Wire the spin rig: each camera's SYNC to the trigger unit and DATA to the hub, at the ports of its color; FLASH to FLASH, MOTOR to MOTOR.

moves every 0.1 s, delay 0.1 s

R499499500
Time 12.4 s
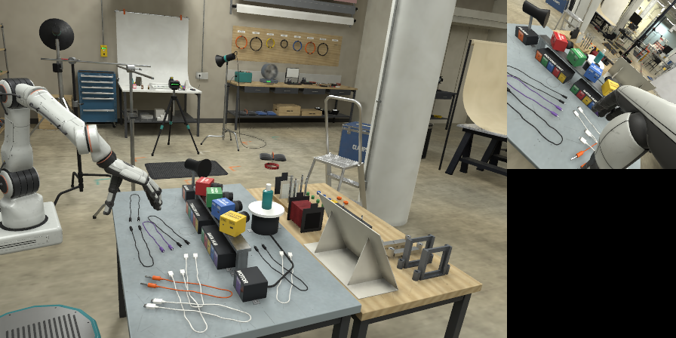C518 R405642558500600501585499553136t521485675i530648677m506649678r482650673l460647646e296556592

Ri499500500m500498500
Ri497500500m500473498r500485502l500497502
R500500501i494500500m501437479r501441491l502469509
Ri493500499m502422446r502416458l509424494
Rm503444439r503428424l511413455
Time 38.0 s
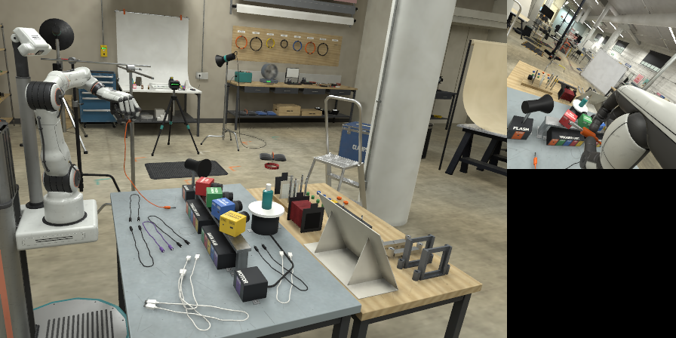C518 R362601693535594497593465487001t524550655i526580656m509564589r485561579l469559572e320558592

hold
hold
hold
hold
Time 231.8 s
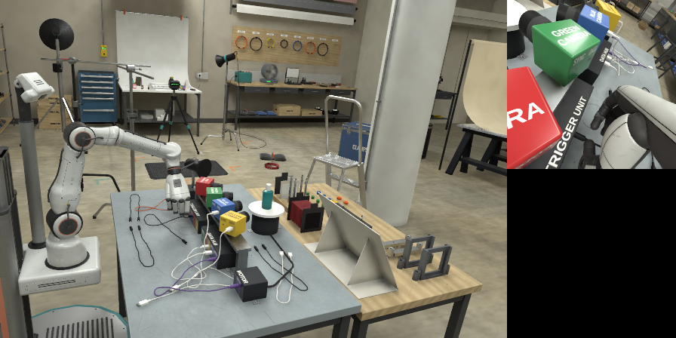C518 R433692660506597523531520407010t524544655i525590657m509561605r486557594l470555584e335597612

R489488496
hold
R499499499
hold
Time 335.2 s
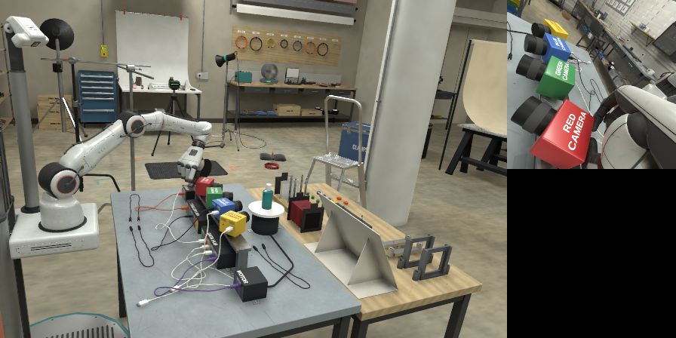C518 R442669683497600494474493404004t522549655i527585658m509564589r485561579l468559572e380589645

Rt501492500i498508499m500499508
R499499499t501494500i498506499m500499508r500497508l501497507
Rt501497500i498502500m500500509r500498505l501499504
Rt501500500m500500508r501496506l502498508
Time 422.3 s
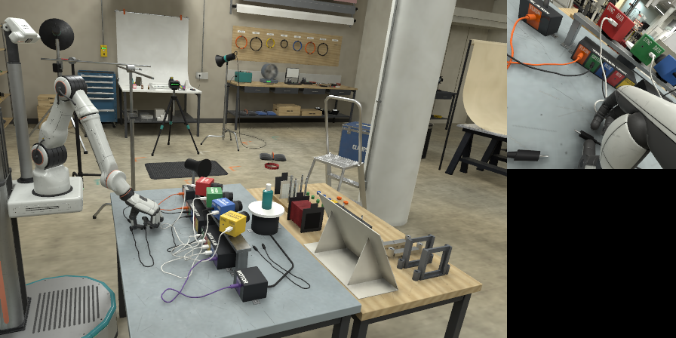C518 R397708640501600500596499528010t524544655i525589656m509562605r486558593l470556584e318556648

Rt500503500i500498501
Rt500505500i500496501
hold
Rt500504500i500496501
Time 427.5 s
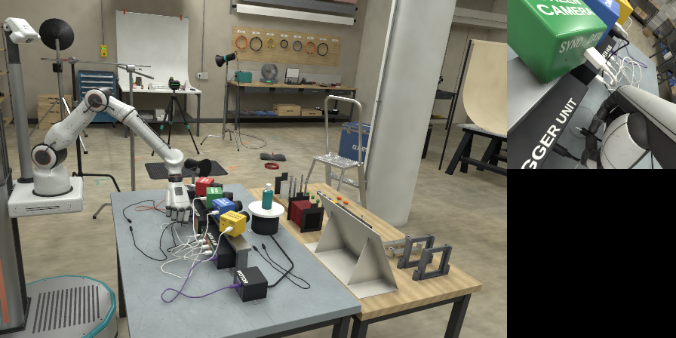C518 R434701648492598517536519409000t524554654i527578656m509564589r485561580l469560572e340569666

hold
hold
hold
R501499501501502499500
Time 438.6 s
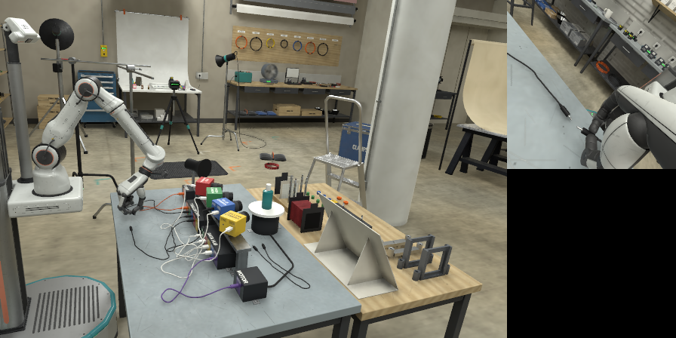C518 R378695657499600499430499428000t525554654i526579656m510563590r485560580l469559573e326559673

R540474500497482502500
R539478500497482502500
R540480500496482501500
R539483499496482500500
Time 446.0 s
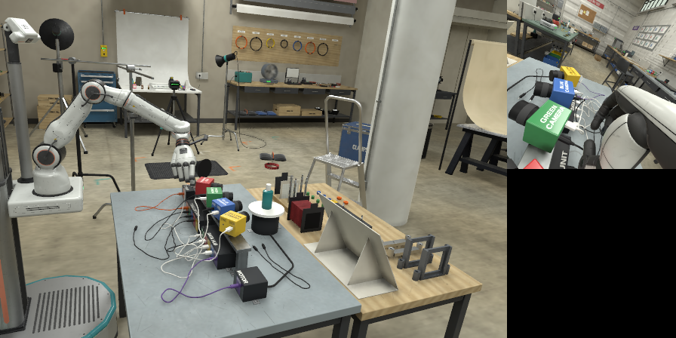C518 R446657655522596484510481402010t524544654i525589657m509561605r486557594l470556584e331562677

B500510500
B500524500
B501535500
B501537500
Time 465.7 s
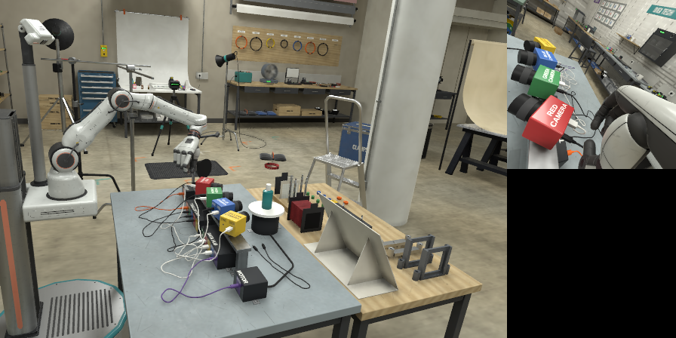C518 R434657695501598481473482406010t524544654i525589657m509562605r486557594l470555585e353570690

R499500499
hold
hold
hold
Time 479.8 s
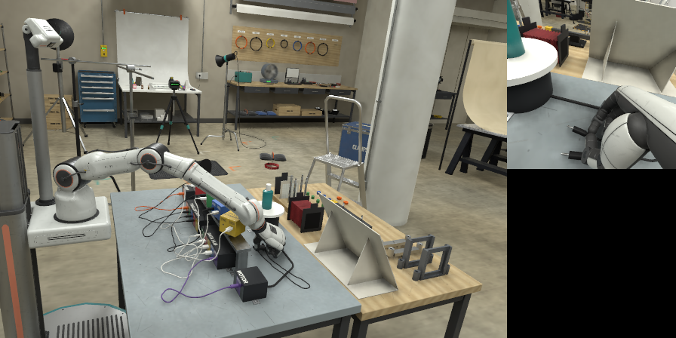C518 R531707611482591537597510521000t524557655i526576657m509562599r486558588l469557579e417607592

R500478501
R501472502498499499500t501508496i501492496m500501497r499501497l501500498
R503466503496499498500t501509496m500501497
R507459506494499497500i502491495l500501498
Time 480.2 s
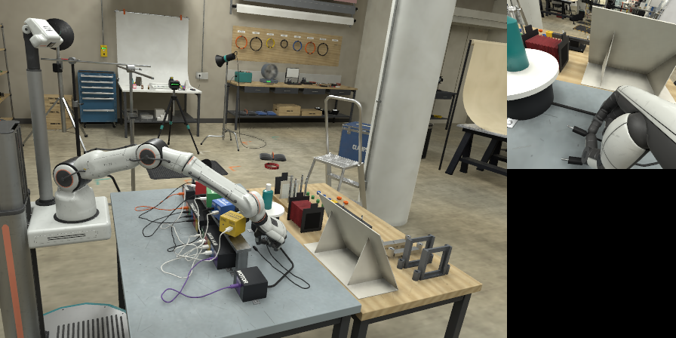C518 R532696611484592534597509521000t524557655i526576657m509562595r486559584l470557577e414601594

R509455507493499496500t502510495
R510455508492499496500t502511494i502490494
R510455507492499496500i502489494l501500500
R509456508492499496500t502512494i502488493m500500501l501499501
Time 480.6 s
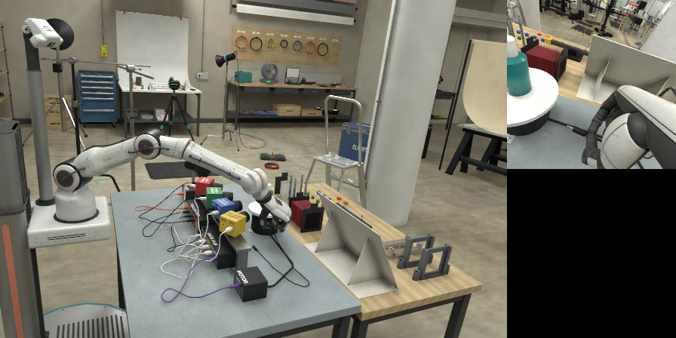C518 R537677613489597523598507521000t524557655i526576657m509563594r485559584l469558576e412594598

R509455507492500496500r500500501
R510455508493500496500t502513493i503488493
R509456507493499496500t502514493i503487492
R509456507492499495500t502514492i503486492
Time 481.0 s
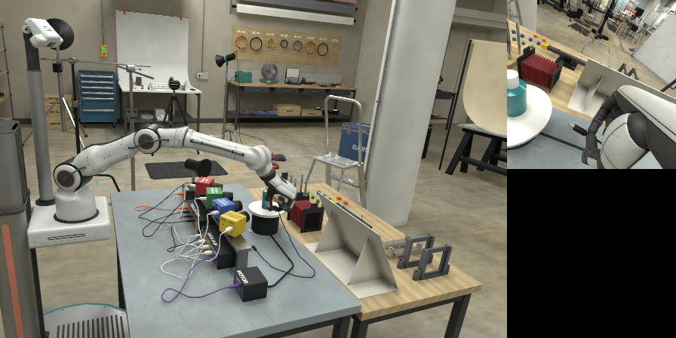C518 R542659615494599512598503521000t524557655i528576657m509563595r486559584l469557576e411591602

R507454507493501494500
R504452507494503494500t503515492i500485491r500500499
R499451506496505493500t503517491
R494448505498508490500i499486491m500500499
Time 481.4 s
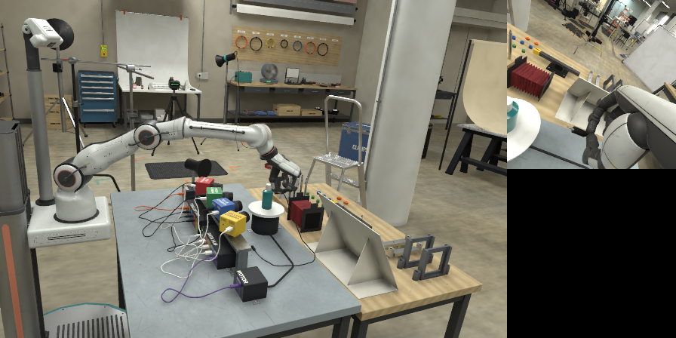C518 R545638618503600503599496516000t521557655i527574656m509563595r486559584l469557576e407586606

R488447504499510489500t506518490i503485490l501501499
R485447504500512488500i503484490
R484447504501512488500
R483446504500511489500t507519489i504483489r500501499
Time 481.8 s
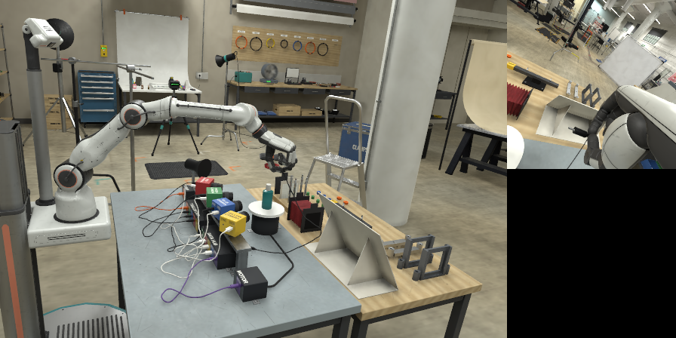C518 R540615619521598501598479499000t521558655i528574656m509563594r486559584l470558576e391567610

R483447503499509491500
R483448504499507493500t506520488i503482488m500500499l500500499
R483447503499505495500
R483447503499503497500t507521488i504481488m500501499r500500499
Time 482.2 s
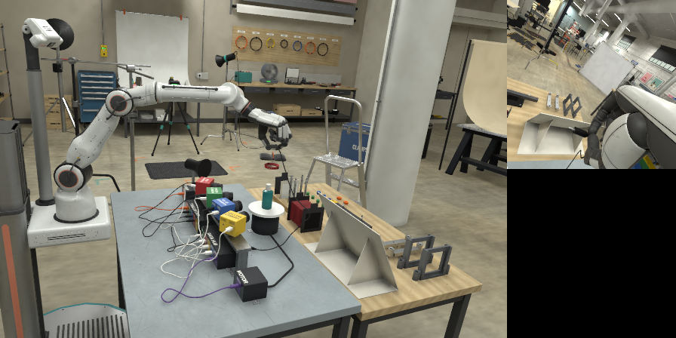C518 R534592621533594497594467488000t520558655i527574656m510563593r486560583l469558575e379559612

R483447503499502499500t507522487m500501499r500500499
R483447503t507523487i504480487
R483446503500500499500
R485446502500500498500t507524486i504479486m500500499r499501499l501501499
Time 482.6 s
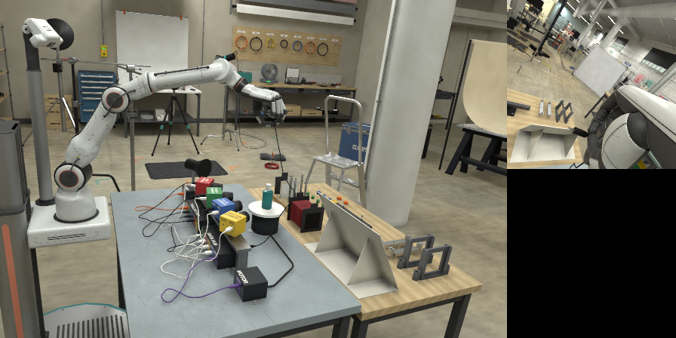C518 R527569622535594496593465487000t521558655i527574657m510564592r486560582l469558575e377558613

R488446501499500495500t507524485i504478485r499501498
R492449501499500491500t507525484i504477484m500500498
R493449500499500488500t507524485i504478485l500500499
R493448499499500486500t507521488i504481488m500500498r500501498
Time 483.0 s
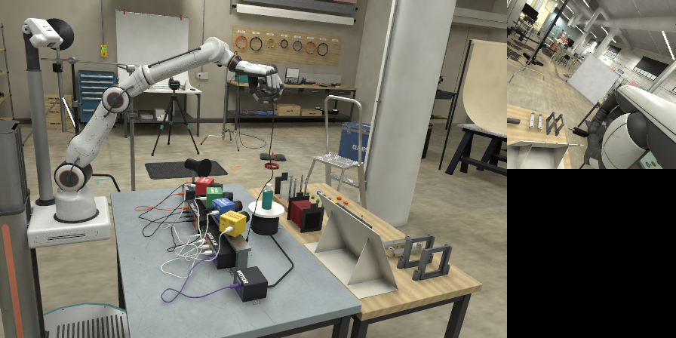C518 R524546623546589494588454487000t521558655i527574657m510564590r485561581l469559573e376557614

R491448499499500485500t506519489i503483489l500500499
R489449499498499485500t507521487i504481487
R486449499498499486500t507520488i504482488
R482449497499500486500i504482489m500500501r500500501l501500501
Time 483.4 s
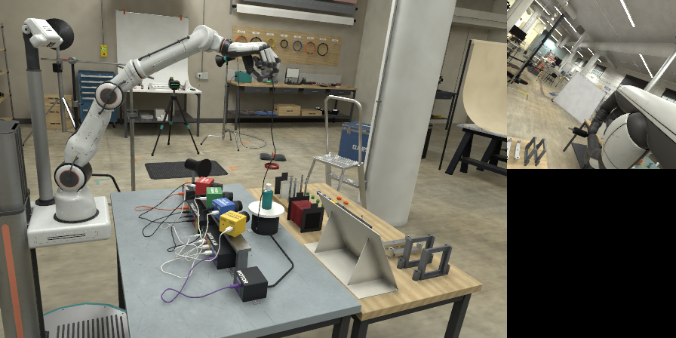C518 R520523623564577492576436490000t520558656i527574657m510564589r485561580l469559572e370554613

R479450497499501486500t506517491i503485491m500500502r500499502
R476451497499501486500t506515492i503487492m499499504r500499503l501499503
R481463497499501489500i503486492r500499503
R490482498t506516491i503486491m500499503r500499502l501499502
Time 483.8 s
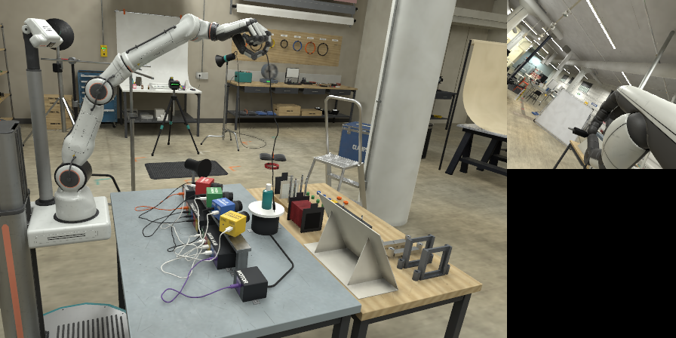C518 R512502622577563489562422490000t520558656i526574657m509563592r486560583l469558575e361550612

hold
Rt506517490i503485490
hold
R498499499t506518490i503484490
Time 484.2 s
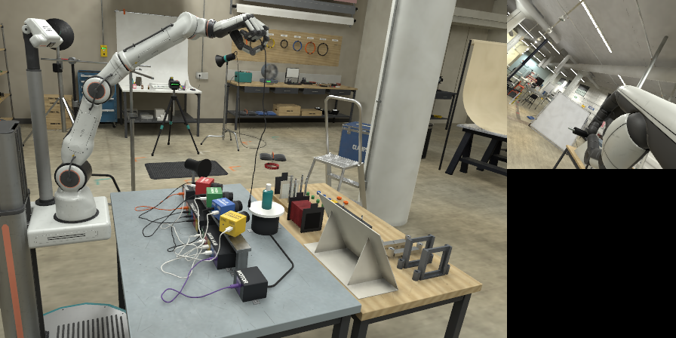C518 R512502622577563489562422490000t521558656i528574657m509562594r486559584l469558576e360550612

Rt506519489i503483489
hold
Rt506520488i503482488m500501499r500500499
Rt506518490i503484490
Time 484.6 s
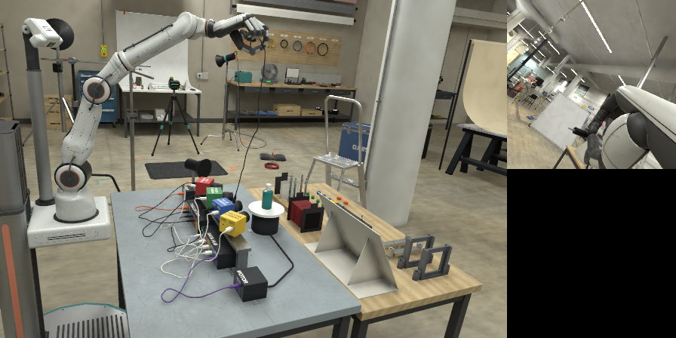C518 R512502622577563489562422490000t520558656i526574657m510562594r486559583l469558576e360550612

Rt506515492i503487492
Rt505512493i502489494m500500501r500500501
hold
Rt505513493m500499502r500500502l501500501
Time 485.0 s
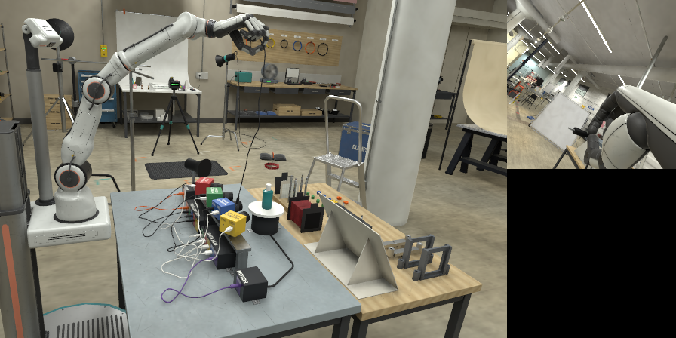C518 R512502622577563489562422490000t521558656i527574657m509563594r486559584l469558576e360550612

Ri501488493
Rt505514492
Rt506515492i503487492
hold
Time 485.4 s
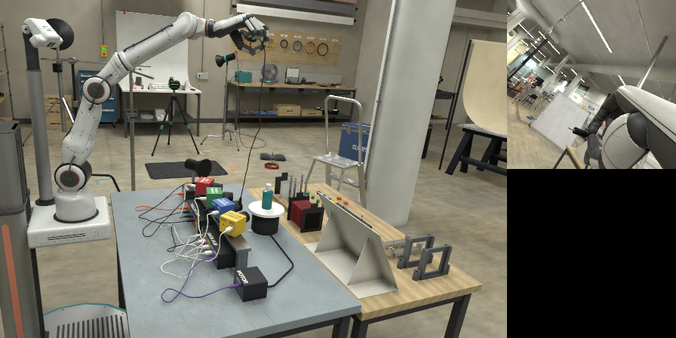C518 R512502622577563489562422490000t520558656i526574657m510562595r486559585l470558577e360550612

Rt506516491i503486491
hold
Rt506517490i503485490r500500499
hold
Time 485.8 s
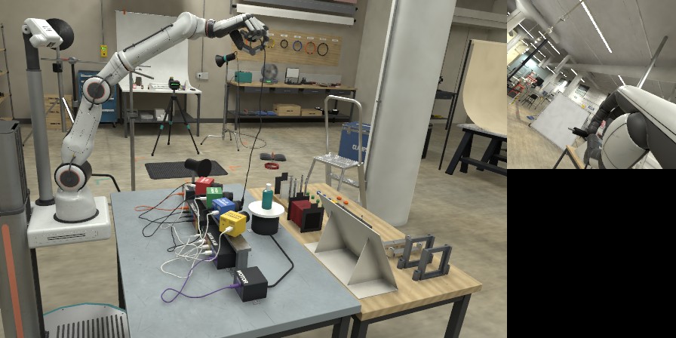C518 R512502622577563489562422490000t521558656i527574657m510562595r486559585l470558577e360550612

Rt506518490i503484490m500501499l500500499
hold
hold
Rt506516491i503486492
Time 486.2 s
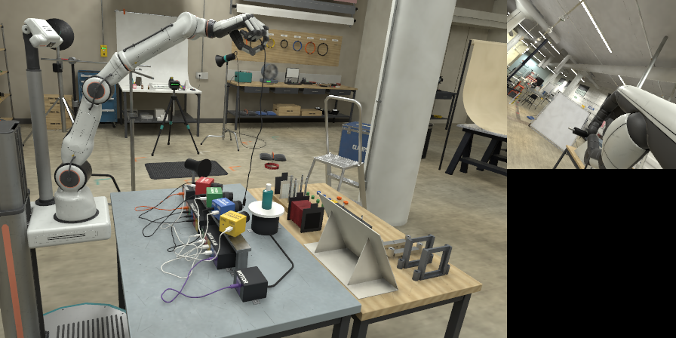C518 R512502622577563489562422490000t520558656i526574657m510563594r486559584l469558576e360550612

Rt505513493i502489494l501500500
Rt505512493i502490494m499499501r500500501l501500501
hold
Rt506513493i503489493m500499502
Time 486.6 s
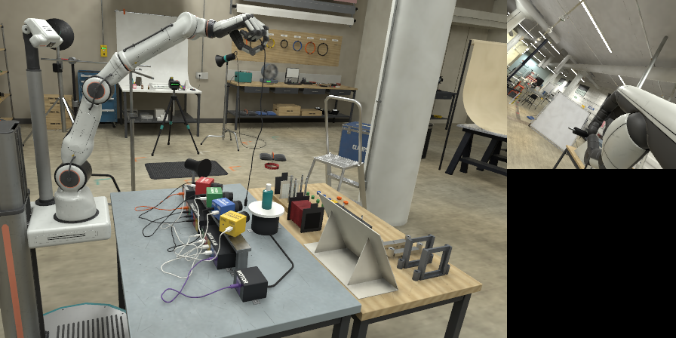C518 R512502622577563489562422490000t520558656i526574657m509562595r486559585l470557577e360550612

hold
Rt505514492i502487492
hold
Rt504516491i499487492m500501499
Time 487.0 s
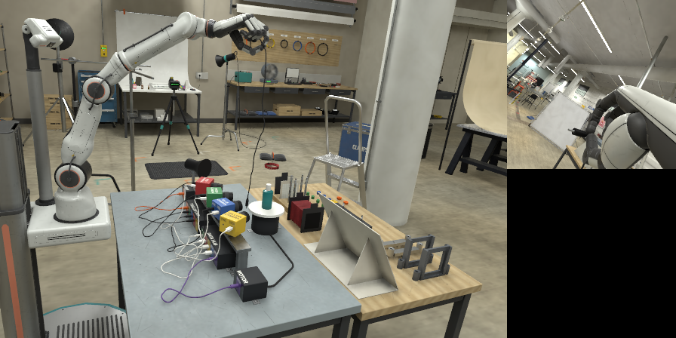C518 R512502622577563489562422490000t523557656i531574657m509562596r486559585l470557577e360550612

hold
Rt504517491i500486491r499500499
hold
Rt506518490i503484490m500500499l500500499
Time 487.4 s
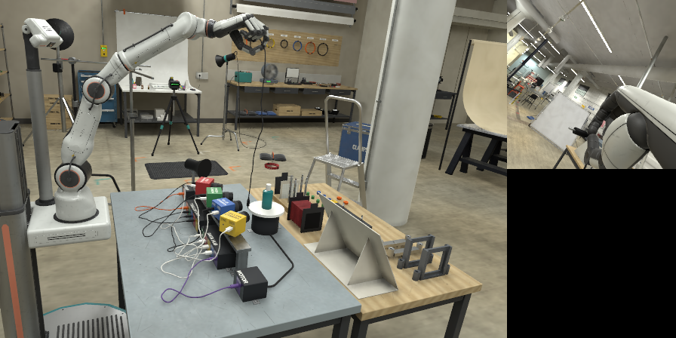C518 R512502622577563489562422490000t521558656i528574657m509563595r486559585l470557577e360550612

R494494499500501499500
R483482497500503498500
R472474496500505498500
R466477495500507500500t506519489i503483489r500500499
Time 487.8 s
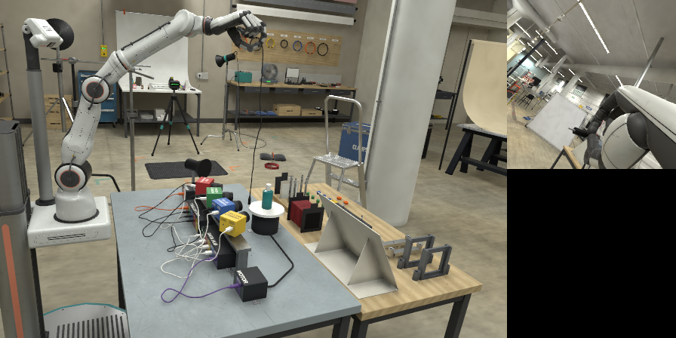C518 R506496621578561486560421488000t521558656i527574657m509563594r485559584l469557576e357549613

R464486495500507502500
R463494494500507503500t506520488i503482488m500500499
R459498493501508504500
R456499493501508505500t507521487i504481487m500500499r500501499l501501499
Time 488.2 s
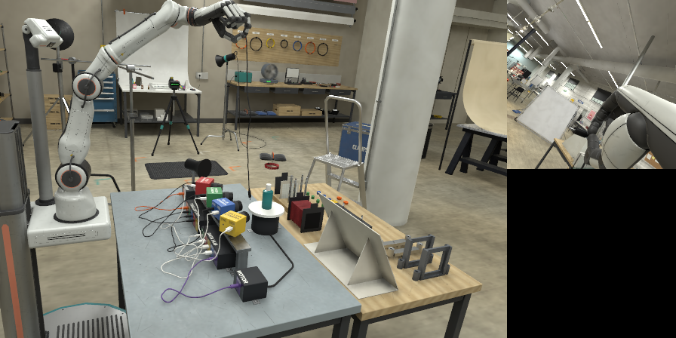C518 R490492619574563478560422480000t521558656i527574657m510563594r486559584l469557576e348547612

R453500492501508505500
R452500492501507505500t507522487i504480487m500500499
R451500492501507505500t507523486i504480486r500500499
R451499492501508505500
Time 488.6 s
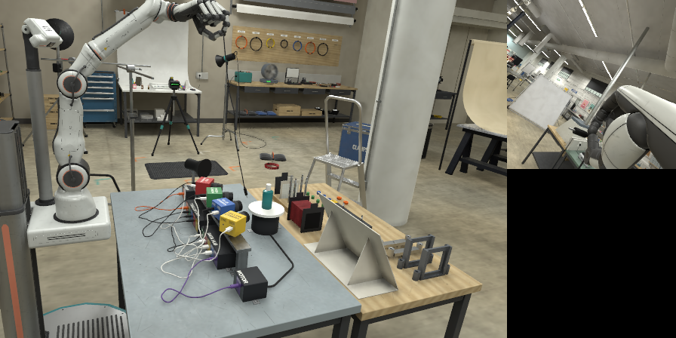C518 R468492616568567471561426472000t520558656i526574657m510563593r486560583l469558575e335546608

R453500492501508505500t508524485i505479485m500501499r500500498l500500499
R456501492502508506500
R459501492502508506500t508525484i505478484m500500498r500501499
R461502493502508506500
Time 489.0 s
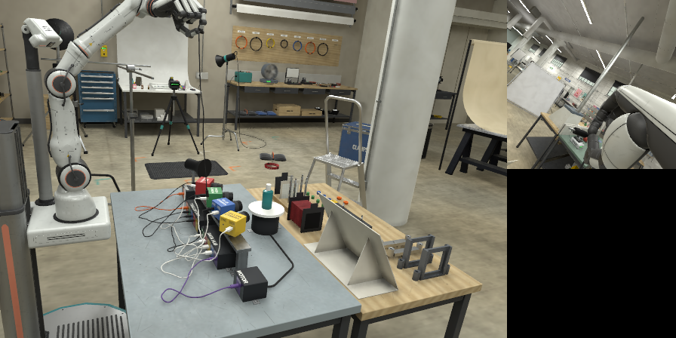C518 R448492613561571466561430463000t520558656i527574657m510564592r486560581l469558574e328546604

R465507494502508506500t508526484i505477484r500501499l501501499
R469513494502509506500
R473522494503510507500t508527483i505476483m500501499
R477534494504512507500
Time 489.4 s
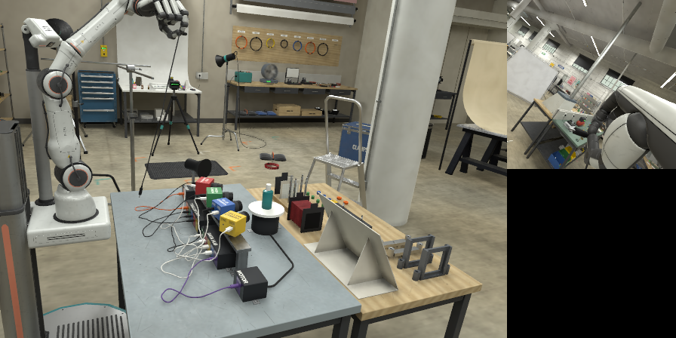C518 R434498611553576462560435453000t521558656i527574657m510563590r486561581l469559573e325547600

R480544494505513508500t508528482i505475482r499501499l500500499
R484548494505513509500
R487551494505513509500
R490552495506512508500
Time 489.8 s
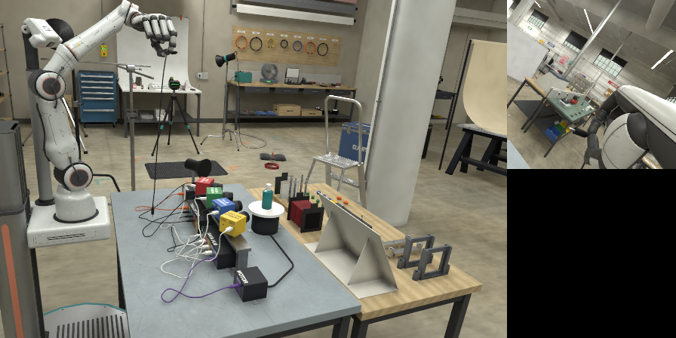C518 R425519608538583460555445437000t521558656i527574657m510564590r485561580l469559572e320548595

R493552495506512508500
R496552494506513508500
R499552494506513507500
R501552494507513506500
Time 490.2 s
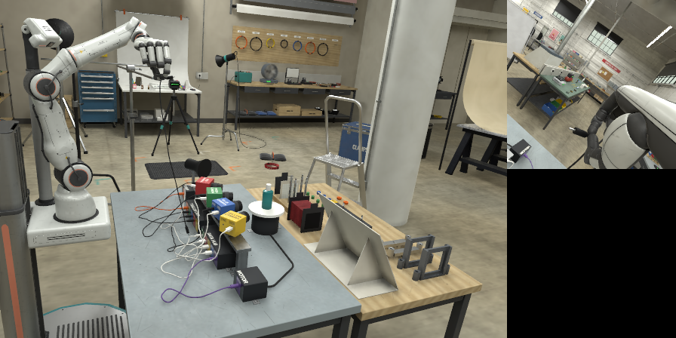C518 R422542606524590463546456423000t521558656i527574657m510564590r485561580l469559572e318548594

R502551493507513505500
R503549492506512504500
R502548487505512504500
R500543475502512502500t507525485i504478485
